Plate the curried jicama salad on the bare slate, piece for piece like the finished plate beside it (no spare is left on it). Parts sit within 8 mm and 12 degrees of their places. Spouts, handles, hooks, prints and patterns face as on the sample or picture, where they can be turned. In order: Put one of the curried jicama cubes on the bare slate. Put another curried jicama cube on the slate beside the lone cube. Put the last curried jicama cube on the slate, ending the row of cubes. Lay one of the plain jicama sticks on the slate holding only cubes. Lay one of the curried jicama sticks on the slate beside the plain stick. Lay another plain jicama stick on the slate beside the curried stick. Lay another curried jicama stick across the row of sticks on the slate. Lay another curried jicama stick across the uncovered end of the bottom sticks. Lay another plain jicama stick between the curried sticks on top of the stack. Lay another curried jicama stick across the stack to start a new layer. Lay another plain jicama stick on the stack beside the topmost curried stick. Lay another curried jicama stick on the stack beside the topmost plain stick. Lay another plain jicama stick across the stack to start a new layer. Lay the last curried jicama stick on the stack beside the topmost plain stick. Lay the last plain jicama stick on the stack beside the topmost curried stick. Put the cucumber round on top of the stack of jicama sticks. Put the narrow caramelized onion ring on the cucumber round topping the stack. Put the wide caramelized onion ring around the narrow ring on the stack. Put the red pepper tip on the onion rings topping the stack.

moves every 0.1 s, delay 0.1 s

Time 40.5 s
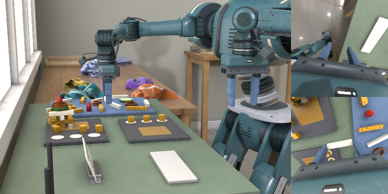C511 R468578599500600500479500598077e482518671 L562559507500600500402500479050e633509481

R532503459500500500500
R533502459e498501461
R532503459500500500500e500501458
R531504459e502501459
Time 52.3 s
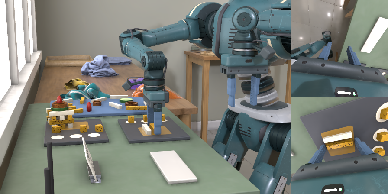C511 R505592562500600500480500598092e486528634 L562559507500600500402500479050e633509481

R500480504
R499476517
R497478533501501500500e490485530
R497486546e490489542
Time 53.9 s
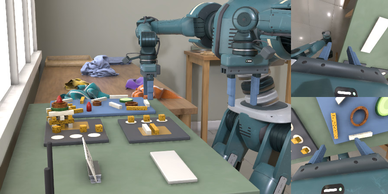C511 R501581640500600499486501599092e506516715 L562559507500600500402500479050e633509481

R497507541
R498510528500501500500
R498510517
R498508508
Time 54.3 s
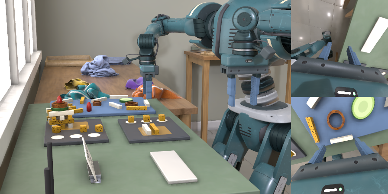C511 R500584653500600499487501599092e519514725 L562559507500600500402500479050e633509481

hold
R500502500
hold
hold
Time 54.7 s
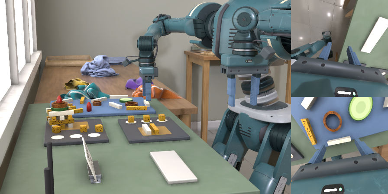C511 R500586654500600500487500599092e519514725 L562559507500600500402500479050e633509481

hold
R500508499
R500516498501499500500
R500515499
R499509499
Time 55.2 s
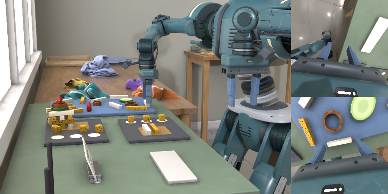C511 R500590653500600501486500599092e517515724 L562559507500600500402500479050e633509481

hold
hold
hold
R500500501500500500497
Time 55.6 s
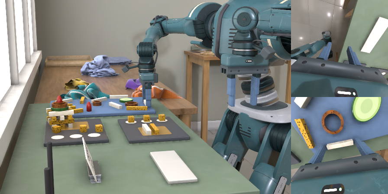C511 R500591653500600501486500599092e517516723 L562559507500600500402500479050e633509481

R500500501500500500496
hold
R500500500500500500497
hold
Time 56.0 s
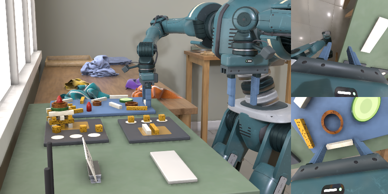C511 R500591653500600501486500599085e517516723 L562559507500600500402500479050e633509481

R500500500500500500497
hold
R500500499500500500497
hold
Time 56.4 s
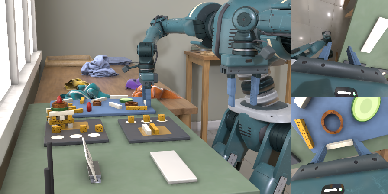C511 R500591653500600501486500599080e517516723 L562559507500600500402500479050e633509481

R500500500500500500497
hold
hold
R500494500
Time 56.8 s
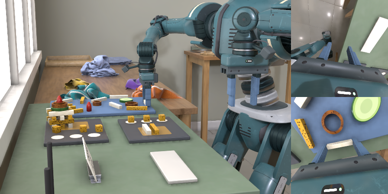C511 R500591653500600501486500599078e517516723 L562559507500600500402500479050e633509481

R501484499500500500497
R502478490
R504479474
R505484459500499500500e460503471
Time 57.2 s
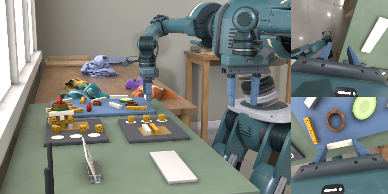C511 R500583648500600500486500599077e513516721 L562559507500600500402500479050e633509481

R506491451e452504457
R507496448500499500500e452504448
R508499446e457508443
R507500446500499500500e463506442
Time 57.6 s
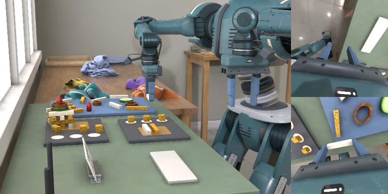C511 R503581626500600501485499599077e493518700 L562559507500600500402500479050e633509481

R508500447499498500500
R508500447499498500500
R507500446
R507500447500499499500
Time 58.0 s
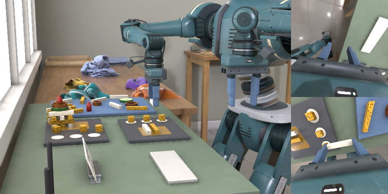C511 R506581603500600500483499599077e483520674 L562559507500600500402500479050e633509481

R507500446
R507501446499499500500
R508501447
R507503450499498500500
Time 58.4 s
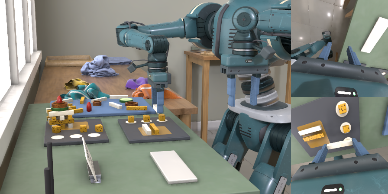C511 R509581579500600501482499598077e482522649 L562559507500600500402500479050e633509481

R506507455
R505510466
R503511478
R500509489499499500500
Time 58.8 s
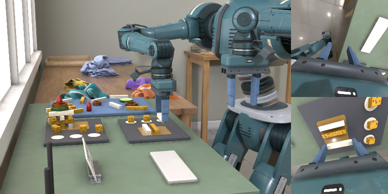C511 R512585564500600501480500598077e485524634 L562559507500600500402500479050e633509481

R499506496
R500503499
hold
hold
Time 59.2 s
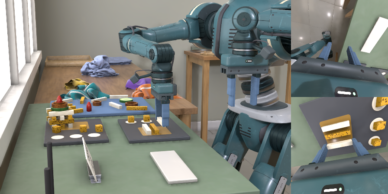C511 R512587563500600500480500598077e485525634 L562559507500600500402500479050e633509481

R500509500
R501516500
R501514501
R500507500
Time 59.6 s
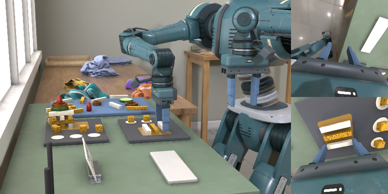C511 R512591563500600500479500598077e486528634 L562559507500600500402500479050e633509481

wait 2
R500500500
hold
R500500500500500500515
hold
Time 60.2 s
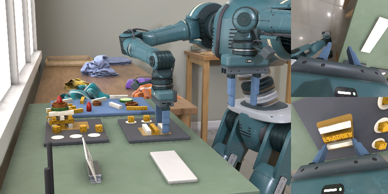C511 R512592563500600500479500598077e486528634 L562559507500600500402500479050e633509481

hold
hold
R499495501
R498485502
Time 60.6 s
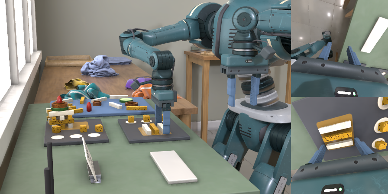C511 R512592563500600500479500598092e486528634 L562559507500600500402500479050e633509481

R490479507500504500500
R476480517500511501500
R465485526500516500500
R459490530500518500500
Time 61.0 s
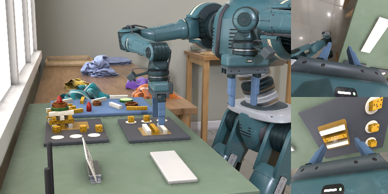C511 R505584568500600500490500600092e483523643 L562559507500600500402500479050e633509481

R457494532501518500500
R456496532501518500500
R456497532500518500500
R456498532500518500500
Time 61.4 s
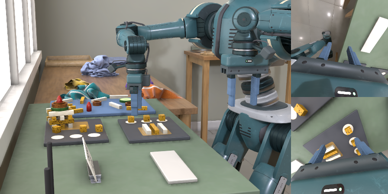C511 R486581582500600500517500599092e481521659 L562559507500600500402500479050e633509481

R456498532500518500500
R456498532500518500500
R456498532500518500500
R456498532501518500500e503495519
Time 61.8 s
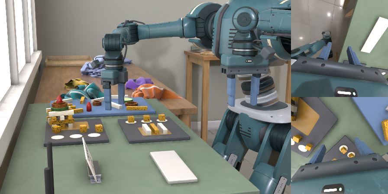C511 R467580596500600500543500590092e482520671 L562559507500600500402500479050e633509481

R456498532501518501500e503495516
R456497532500518501500e503496514
R456497532500518500500e502498509
R456498532500518500500e502497507
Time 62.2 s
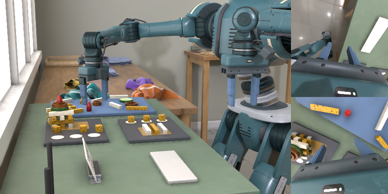C511 R448579610500600500566500575092e483519677 L562559507500600500402500479050e633508481

R456499532500517501500
R455500533500517501500
R458504530500518500500
R464510525501518500500
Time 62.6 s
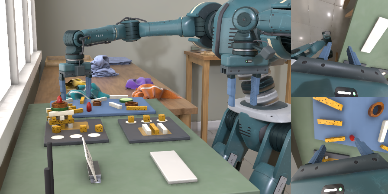C511 R429579625500600500583500555092e483519676 L562559507500600500402500479050e633509481

R475514517501516501500
R488516508500514501500
R497513502500509500500
R500508500500504500500
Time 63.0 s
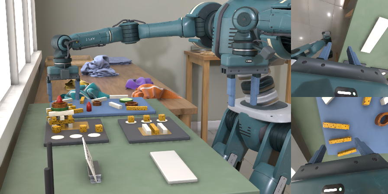C511 R421584631500600500594500535092e483521673 L562559507500600500402500479050e633509481

hold
hold
hold
hold
R501508499
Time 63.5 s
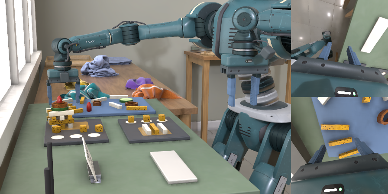C511 R421586631500600500594500533092e483522673 L562559507500600500402500479050e633509481

R503515498
R503514499
R501508499
R500503500
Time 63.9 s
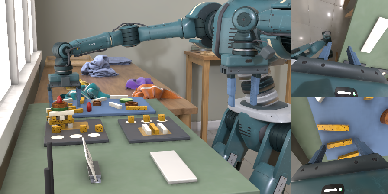C511 R422590630500600500594500534092e483524673 L562559507500600500402500479050e633509481

hold
hold
R500500500500500500497
R500500500500500500496
hold
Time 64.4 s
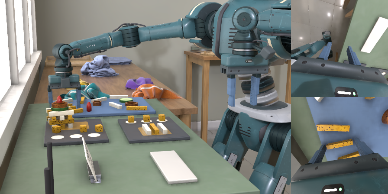C511 R422591630500600500594500534088e483524673 L562559507500600500402500479050e633509481

R500500500500500500497
hold
R500500500500500500497
hold
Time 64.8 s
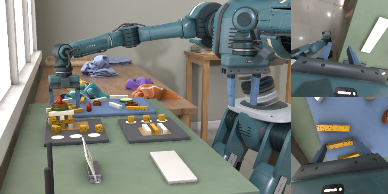C511 R422591630500600500594500534082e483524673 L562559507500600500402500479050e633509481

R500500500500500500497
hold
R500500500500500500497
hold
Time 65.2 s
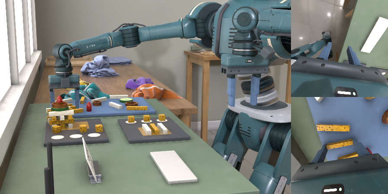C511 R422591630500600500594500534078e483524673 L562559507500600500402500479050e633509481

hold
R500494500
R500482500500500500497
R502472498
R505468496500501500500
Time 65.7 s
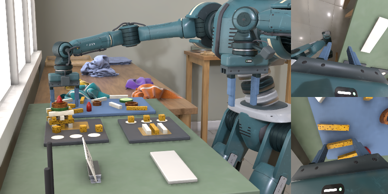C511 R422586630500600500594500534077e483521674 L562559507500600500402500479050e633509481

R514474488500502500500
R526482477500502500500
R535490469
R538496467500501500500
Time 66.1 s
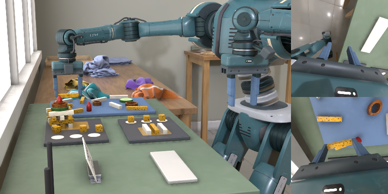C511 R430576623499600500595501531077e483518677 L562559507500600500402500479050e633509481

R539501466500502499500
R540502466500502499500
R540502466
R539502466500501499500
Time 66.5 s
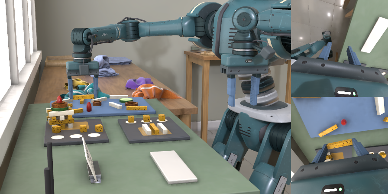C511 R446576608499600500596501529077e483519674 L562559507500600500402500479050e633509481

R539502466500502499500e496499481
R539502466
R539502466500502500500
R539502466
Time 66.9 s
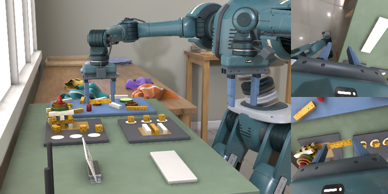C511 R463577594500600500596500527077e481519665 L562559507500600500402500479050e633509481

R539502467500501499500
R539502466500501499500
R539502466500502500500
R539502466500502500500
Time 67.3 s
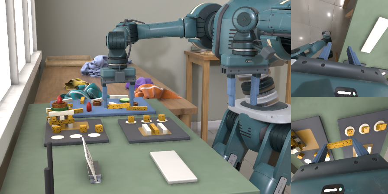C511 R480578579500600500597500525077e481520652 L562559507500600500402500479050e633509481

R539502466
R538503467500501500500
R536506469500502500500
R533508471
